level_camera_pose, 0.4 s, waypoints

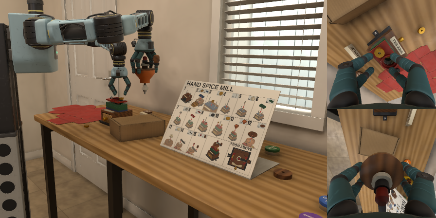R -82 104 1289, 0 100 0, 74 0 67, 76, tips 19 -45 131, 19 47 131, -19 47 131, -19 -45 131. L -222 234 1485, 0 100 8, -100 1 -6, 35, tips 18 26 131, 19 -25 131, -19 -25 131, -19 25 131. Base. Camera 406, 0 21 98, 100 -1 0
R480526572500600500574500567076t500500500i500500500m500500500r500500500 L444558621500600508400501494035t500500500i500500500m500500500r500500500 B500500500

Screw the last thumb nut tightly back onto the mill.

R479526572500600500574500567061t499528497i507457491m507458491r504540491 L428559613499600504431502428035
